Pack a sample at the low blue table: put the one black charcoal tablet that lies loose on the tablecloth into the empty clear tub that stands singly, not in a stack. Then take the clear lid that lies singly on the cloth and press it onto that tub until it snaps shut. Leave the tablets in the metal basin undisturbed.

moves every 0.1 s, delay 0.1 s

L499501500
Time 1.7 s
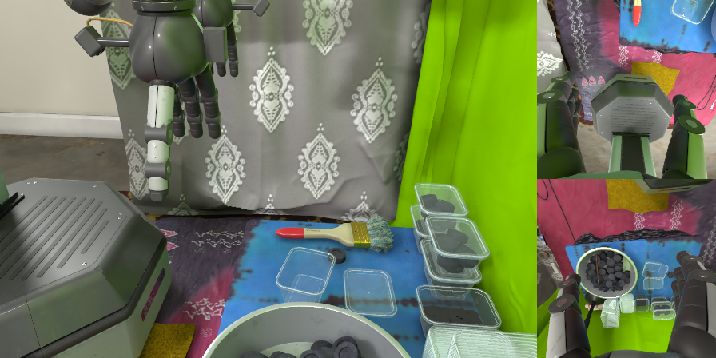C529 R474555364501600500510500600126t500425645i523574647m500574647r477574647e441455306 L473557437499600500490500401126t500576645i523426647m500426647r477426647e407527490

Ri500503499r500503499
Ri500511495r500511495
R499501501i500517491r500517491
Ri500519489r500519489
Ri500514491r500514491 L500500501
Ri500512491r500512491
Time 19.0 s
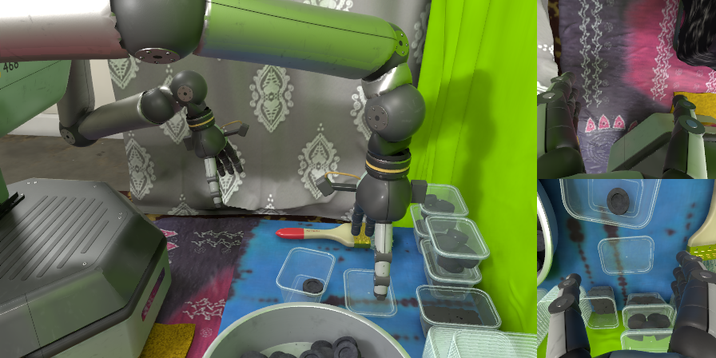C529 R539612390500600500510500600126t500426645i523572647m500572647r477572646e471521367 L471630478526596497490500401126t500576645i523426647m500426647r477426647e380609510

R500529500t500507502i500496501m500496501r500495501
R500524500t500500499i500499500m500499500r500499500
R500518501t500503501i500498501r500498501
R500514500t500511502i500494501m500494501r500494501
R500511499t500501500i500500499m500501500r500500499
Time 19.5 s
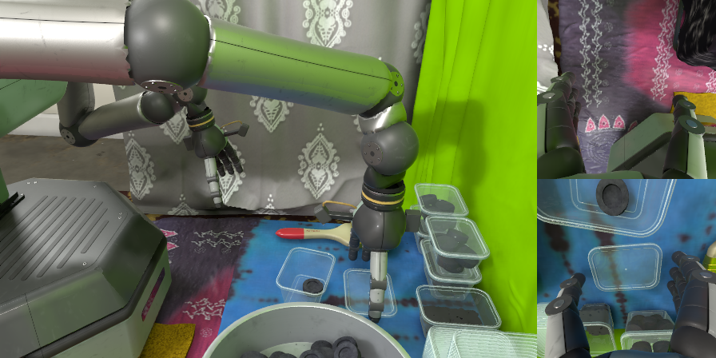C529 R539624390500600500510500600119t500431646i523568647m500568647r477568647e471529370 L471630478526596497490500401126t500576645i523426647m500426647r477426647e380609511

R499507500t500507502i500496501m500497501r500497501
R499504500501500500500t500494498i500504499m500503499r500504499
Rt500494498i500504499
Rt500493497m500503499
R500503500t500498498i500500499m500500499r500500499
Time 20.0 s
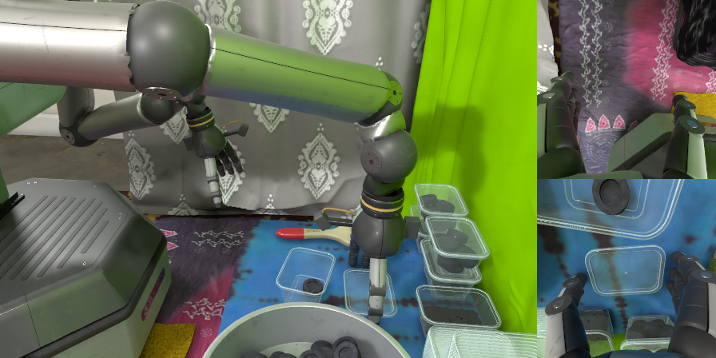C529 R539627390500600500510500600116t500433646i523567647m500567647r477567647e471531371 L471630478527596497490500401126t500576645i523426647m500426647r477426647e380609510

R500501501t500505499i500495500m500496500r500496500
R499499500t500509500i500492500m500493500r500493500
Rt500512500i500490500m500490500r500490500
Rt500502501i500499500m500499500r500499500
Rt500500501i500501500m500501500r500501500
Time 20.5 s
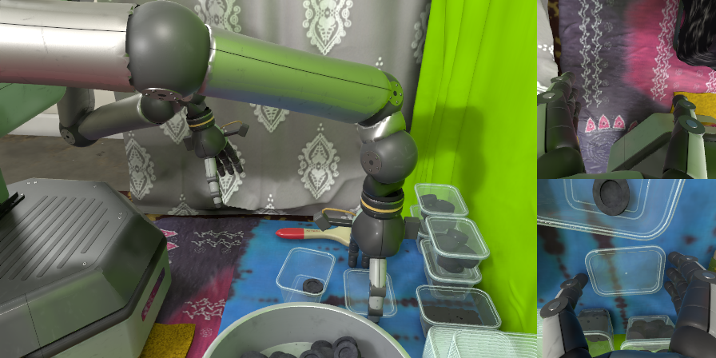C529 R539627390500600500510500600106t500437645i523561647m500561647r477561647e471531370 L471630477526596497490500401126t500576645i523426647m500426647r477426647e380609510

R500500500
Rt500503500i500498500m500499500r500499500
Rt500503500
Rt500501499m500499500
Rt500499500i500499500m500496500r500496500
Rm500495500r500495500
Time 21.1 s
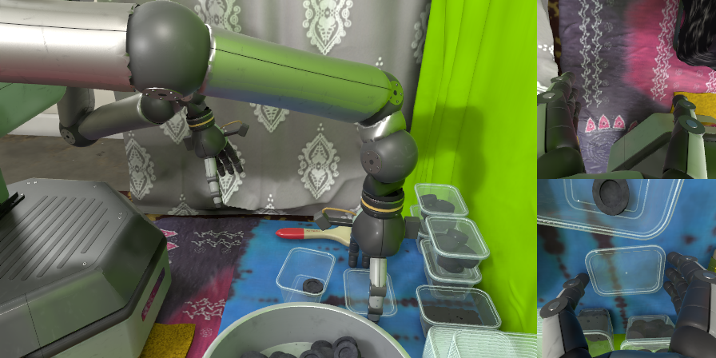C529 R539626390500600500510500600106t500437645i523561646m500562647r477562647e471531370 L471630478526596497490500401126t500576645i523426647m500426647r477426647e380609511

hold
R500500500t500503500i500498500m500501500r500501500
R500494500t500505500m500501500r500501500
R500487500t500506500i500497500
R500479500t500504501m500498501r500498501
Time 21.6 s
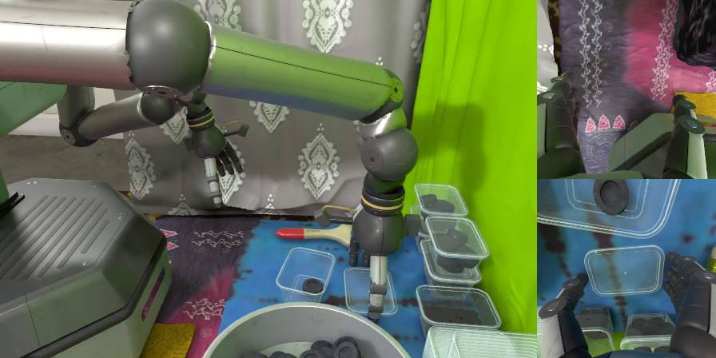C529 R539625390500600500510500600106t500437645i523560646m500560647r477560646e471530370 L471630478526596497490500401126t500576645i523426647m500426647r477426647e380609511

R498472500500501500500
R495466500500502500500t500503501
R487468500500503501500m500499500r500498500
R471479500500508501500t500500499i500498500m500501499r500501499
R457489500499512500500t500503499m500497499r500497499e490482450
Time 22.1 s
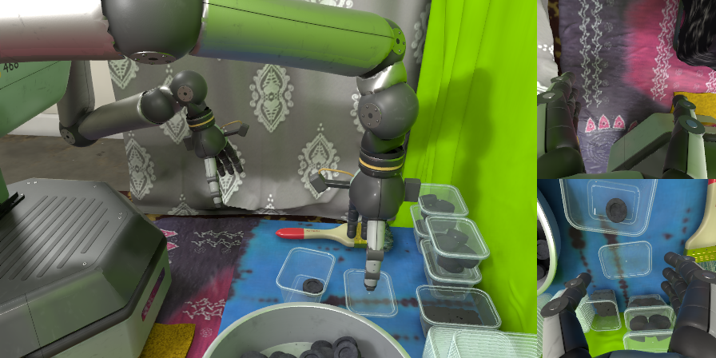C529 R535609390500600500514500599100t500440646i523558646m500558647r477558647e470520363 L471630478526596497490500401126t500576645i523426647m500426647r477426647e380609510

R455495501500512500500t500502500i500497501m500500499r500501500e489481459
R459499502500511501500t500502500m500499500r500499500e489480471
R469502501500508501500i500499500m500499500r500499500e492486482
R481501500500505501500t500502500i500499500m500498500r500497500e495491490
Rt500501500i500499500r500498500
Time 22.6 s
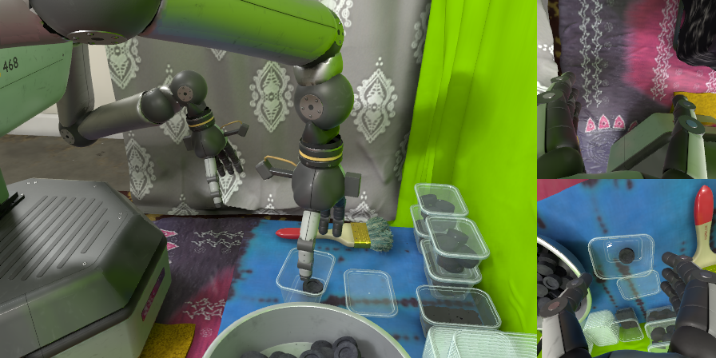C529 R515607390501600499533500595096t500442645i523555647m500557647r477557647e465511343 L471630478526596497490500401126t500576645i523426647m500426647r477426647e379609510

R498501500i500501500m500499500r500499500
R500501500500500500500t500499500i500502500m500501500r500501500
R505500500500498500500t500495500i500505500m500504500r500504500
R513501500500496500500t500492500i500508500m500508500r500508500
R524503499500493500500t500489500i500511500m500510500r500510500
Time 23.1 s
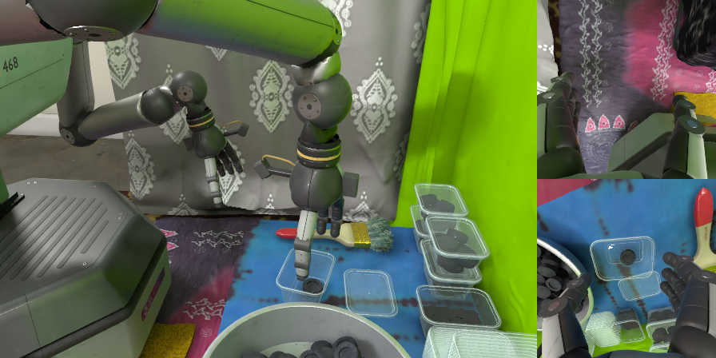C529 R516607390500600499532501595099t500441645i523557647m500558647r477558647e465510343 L471630477526596497490500401126t500576645i523426647m500426647r477426647e380608510

R534503498500490499500t500490500i500510500m500510500r500509500
R540505499500488499500m500506500r500506500
R541508499500488500500
R534515499500490500500
R522524499500493499500
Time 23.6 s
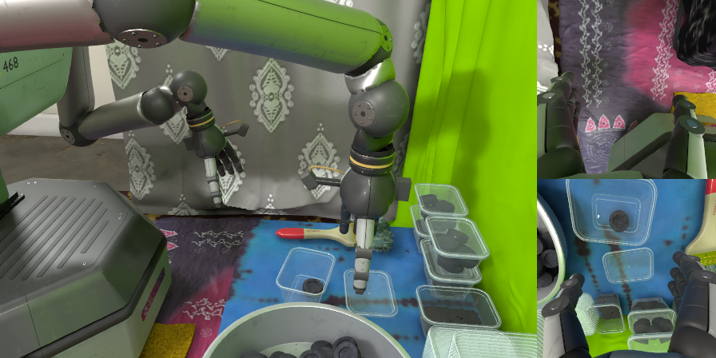C529 R535610390499600500513500599120t500430645i523569647m500569647r477569647e469515360 L471630478526596497490500401126t500576645i523426647m500426647r477426647e380608511

R511529499
R503527500500499499500
R500522500
R500517499
R500514500
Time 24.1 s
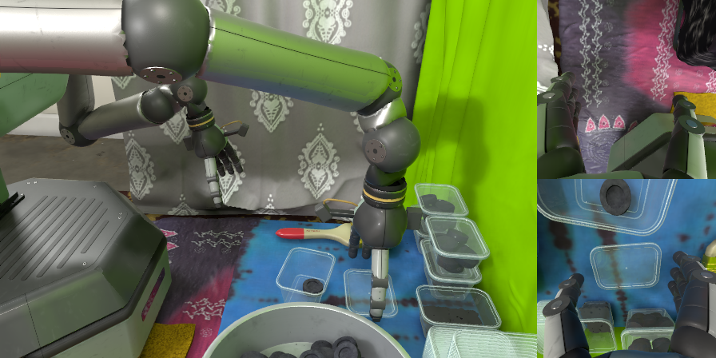C529 R539623389500600500509500600121t500430645i523569647m500569647r477569647e471526370 L471630478526596497490500401126t500576645i523426647m500426647r477426647e380608510

R500512500
R499508500
R500503500
hold
hold
Rt500503500i500498500m500498500r500498500
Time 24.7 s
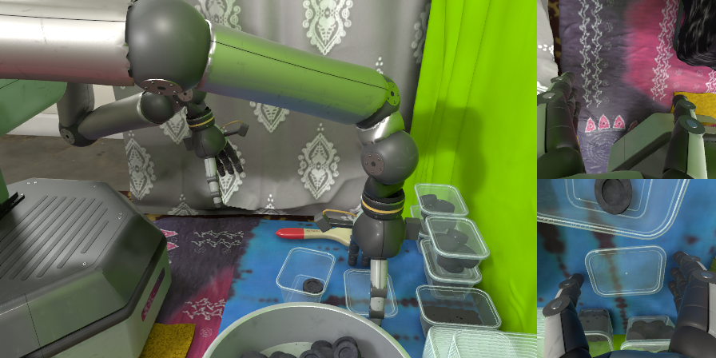C529 R539627389500600500509500600121t500430645i523569647m500568647r477569647e471530371 L471630478526596497490500401126t500576645i523426647m500426647r477426647e380608510

R500501500t500506500i500495500m500494500r500495500
Rt500509500i500492500m500491500r500491500
Rt500512500i500489500m500489500r500489500
Ri500490500m500494500r500495500
R499502500i500495500m500495500r500495500
Rt500497500i500499500m500498500r500499500
Rt500499502m500497501r500497501
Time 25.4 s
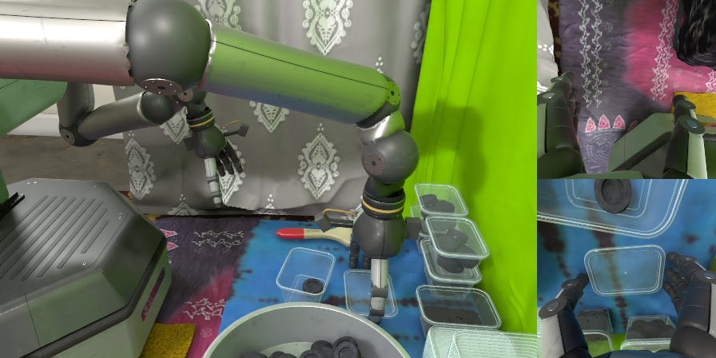C529 R539627389500600500509500600105t500437644i523560646m500560646r477560646e471530371 L471630478526596497490500401126t500576645i523426647m500426647r477426647e380608510

Rr500498501
Rt500504501i500497501m500496501r500495501
Ri500496500r500496500
hold
Ri500497500
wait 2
R499500500
R499498500
R499497500
R499495500
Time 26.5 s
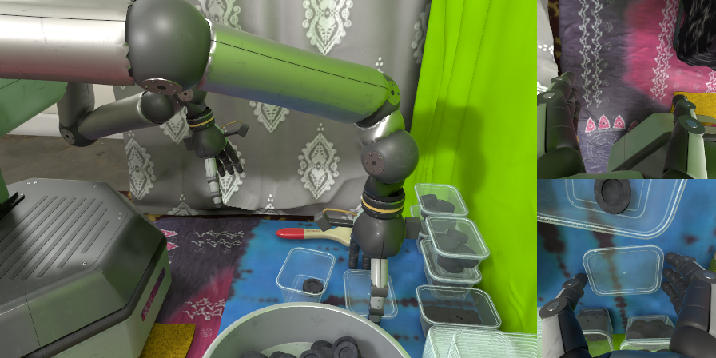C529 R539626390500600500509500600105t500435645i523558646m500558647r477558646e471529370 L471630477526596497490500401126t500576645i523426647m500426647r477426647e380609510

R500489499
R500482499
R500475500
R498471500
R489470500500503500500
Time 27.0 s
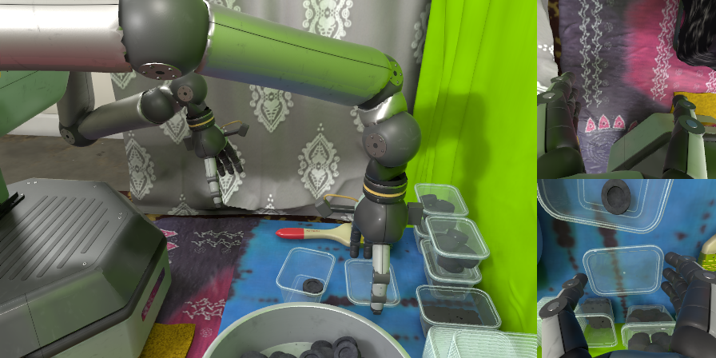C529 R539619389500600500509500600105t500435645i523558646m500558647r477558646e471524368 L471630478526596497490500401126t500576645i523426647m500426647r477426647e380608510

R478474500500506501500
R466484501500510501500
R457494501500513501500
R458499500500512500500e489488462
R464500501500510500500e490487473
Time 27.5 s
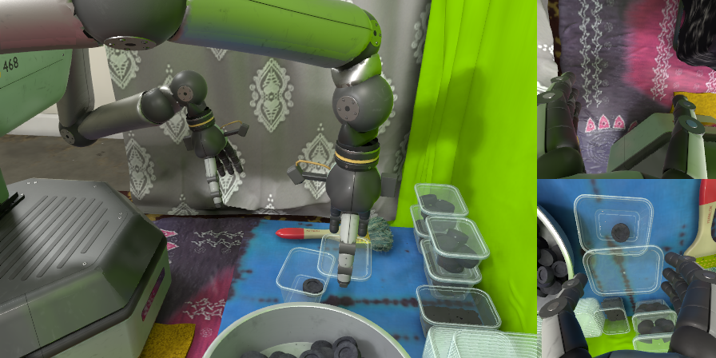C529 R525608390500600499522501597105t500435645i523558646m500558647r477558646e468514351 L471630478526596497490500401126t500576645i523426647m500426647r477426647e380609510

R473501502500507501500e493492483
R483501501501504501500
R492501500501502501500
hold
hold
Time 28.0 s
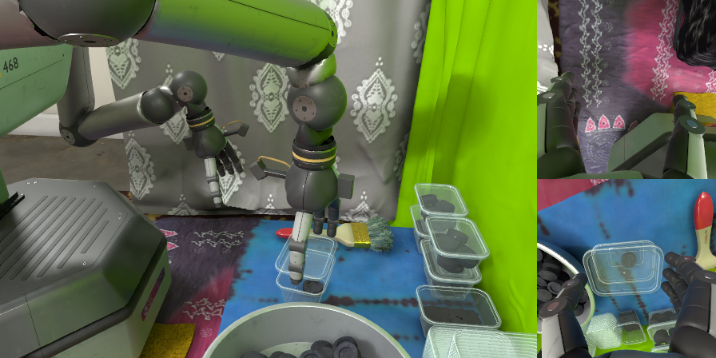C529 R513607390500600500534500594105t500435645i523558646m500558647r477558646e464511341 L471630477526596497490500401126t500576645i523426647m500426647r477426647e380609510

hold
hold
R500508500500499500500
R501515500
R501515500
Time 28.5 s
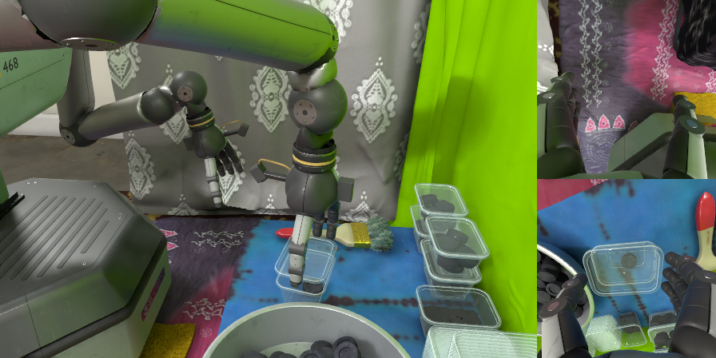C529 R513610390500600500533500594105t500435645i523558646m500558647r477558646e465512342 L471630477527596497490500401126t500576645i523426647m500426647r477426647e380609510

R500511500
R499509500499499499500
R500508500
R500505500500500500500
hold
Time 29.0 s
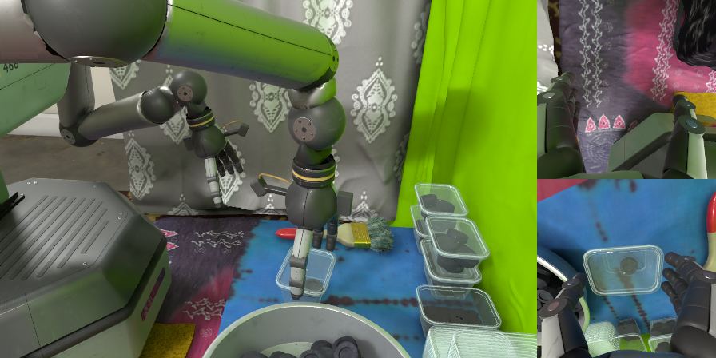C529 R514615390500600499532501595105t500435645i523558646m500558647r477558646e466515343 L471630478527596497490500401126t500576645i523426647m500426647r477426647e380609511

hold
R499501500t500502500m500499500r500499500
R499500500t500501500i500499500m500500501r500500501
Rt500499500i500501500m500501500r500501500
R500499499m500501500r500501500
R499496499t500499500i500502500m500501500r500501500
R499493500t500498500i500502500m500502500r500502500
R499493500t500496500i500506500m500506500r500505500
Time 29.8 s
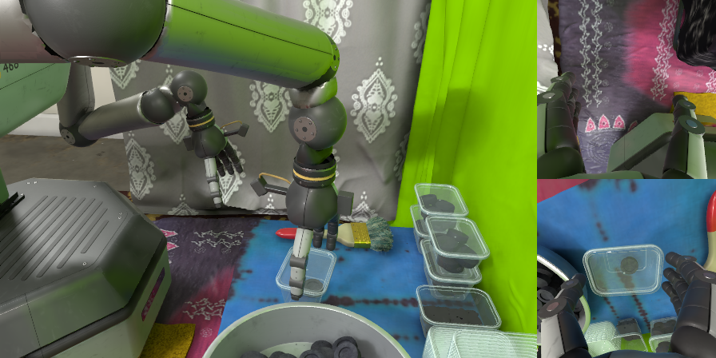C529 R514614390500600500532500595108t500434644i523559646m500559647r477559646e465515342 L471630477526596497490500401126t500576645i523426647m500426647r477426647e380609510

R499494499501500500500t500498500i500506500r500506500
Rt500501500r500504500
hold
hold
hold
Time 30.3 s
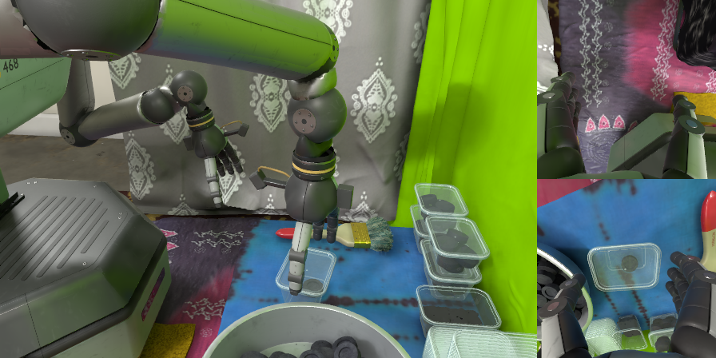C529 R513611390500600500532500595114t500433644i523565646m500565647r477565646e465514341 L471630477526596497490500401126t500576645i523426647m500426647r477426647e380609510

hold
Rt500506500i500495500m500497499r500496500
Rt500509500i500492500m500494499r500493500
Rt500512500i500489500m500491500r500490500
Rt500510500i500489500m500490500r500489500
Ri500494500m500494500r500494500
Rt500505500i500494500m500494500r500494500
Rt500499500i500498500m500499500r500499500
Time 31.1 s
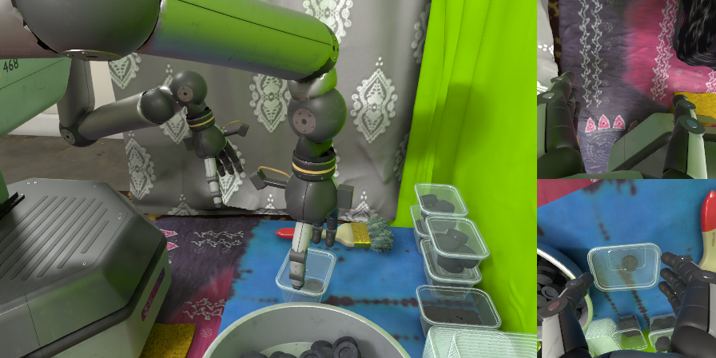C529 R513611390500600500532500595091t500445645i523553646m500554646r477553646e465514341 L471630477526596497490500401126t500576645i523426647m500426647r477426647e380609510

Rt500503502i500493501m500494501r500494501
Rt500497500i500498500m500498500r500498500
Rt500502500i500499500m500497500
Rt500503500i500499500r500499500
Rt500516500i500493500m500492500r500492500
R499502500t500501500i500501500m500500501r500501500
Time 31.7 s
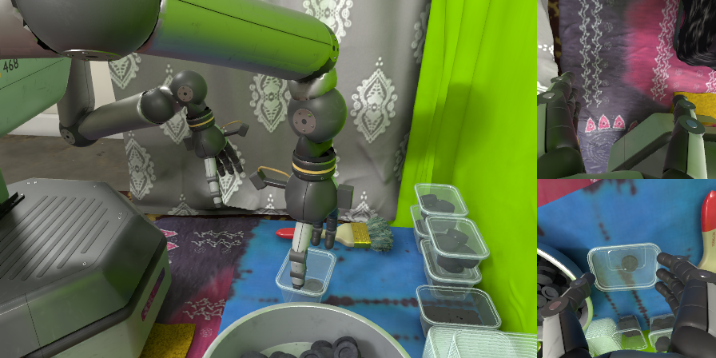C529 R513611390500600500532500595085t500447645i523548646m500549647r477549647e465514341 L471630477526596497490500401126t500576645i523426647m500426647r477426647e380609510

R499505500t500500499m500501500r500501500
R500507499r500504500
R500508499501500499500
R499510499t500499500
R499511500m500501500
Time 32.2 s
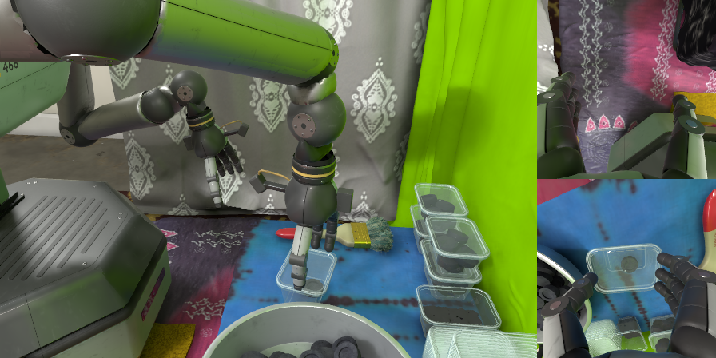C529 R513613389501600501532499595080t500450645i523549646m500548646r477548647e465515340 L471630478527596497490500401126t500576645i523426647m500426647r477426647e380609510

R499514500m500501500r500501500
R499516499
R498517499m500502501
Ri500501501r500502501
hold
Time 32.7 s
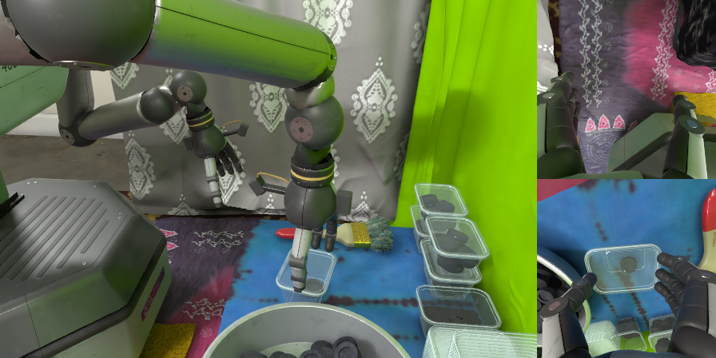C529 R513613390502600503532497595081t500449644i523548646m500548646r477548646e464516339 L471630477527596497490500401126t500576645i523426647m500426647r477426647e380609510

Rt500501501m500503501r500503501
hold
R498512499t500498501i500504501m500506501r500506501
R498503499t500494501i500509501m500511500r500511500e501495504
R499493500t500489501i500513500m500515500r500515500e500489504
R499483500t500483500i500516499m500516499r500516499
R497475500t500485499i500512499
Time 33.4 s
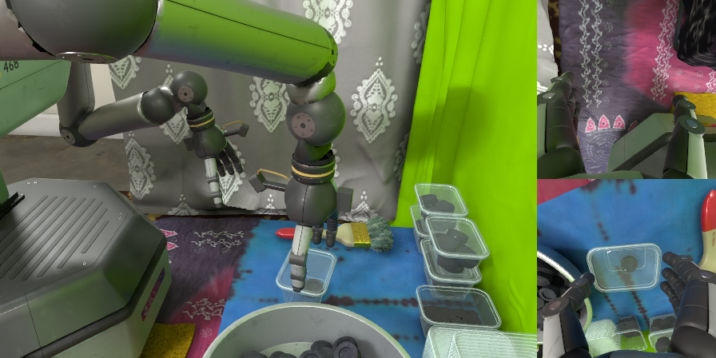C529 R513611390501600502532498595099t500443646i523558647m500559647r477559647e464514340 L471630478526596497490500401126t500576645i523426647m500426647r477426647e380609510

R494469499500500500500t500488500i500509500m500508500r500508500e493477494
R490466499t500492499i500506500m500505500r500505500e490469494
R484468497i500503500e488469492
R484474498e489476492
R489483498e492483495
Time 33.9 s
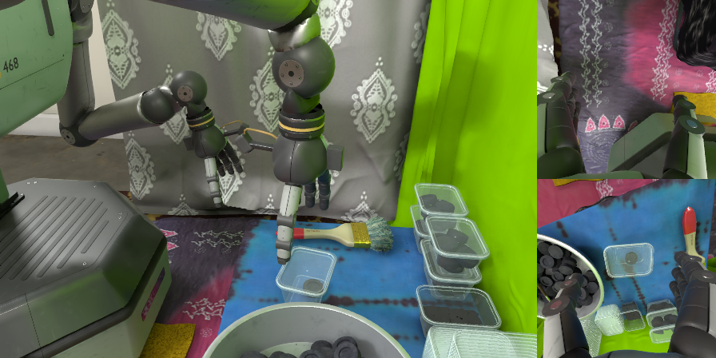C529 R508594389501600502532498595124t500429645i523571646m500571646r477571646e460502337 L471630477527596497490500401126t500576645i523426647m500426647r477426647e380609511

R494491499t500499500e495488499
hold
R499500500
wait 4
R500501501
hold
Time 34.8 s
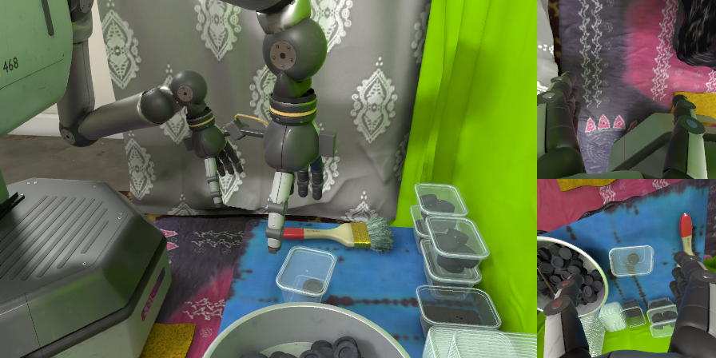C529 R506590388501600502532498595125t500428645i523570647m500571646r477571646e458497335 L471630477526596497490500401126t500576645i523426647m500426647r477426647e380609510

hold
hold
hold
hold
hold
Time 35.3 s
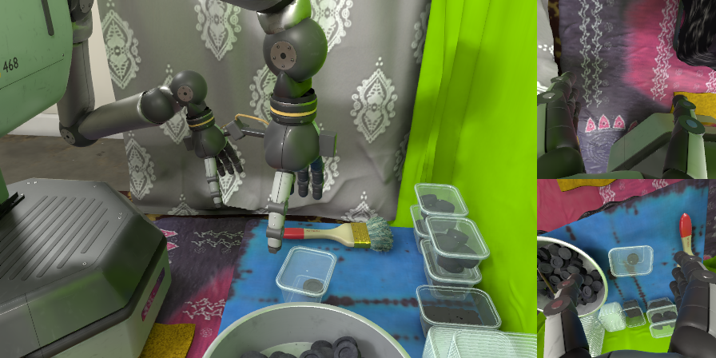C529 R506590388501600502532498595125t500428645i523570647m500571646r477571646e458497336 L471630477526596497490500401126t500576645i523426647m500426647r477426647e380609510

hold
hold
hold
hold
hold
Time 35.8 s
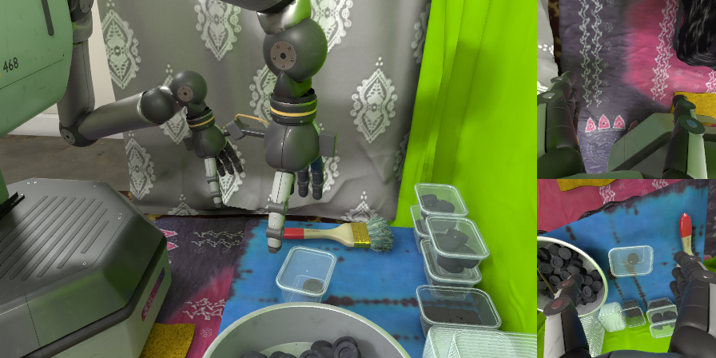C529 R506590388501600502532498595125t500428645i523570647m500571646r477571646e458497335 L471630477526596497490500401126t500576645i523426647m500426647r477426647e380609510

done
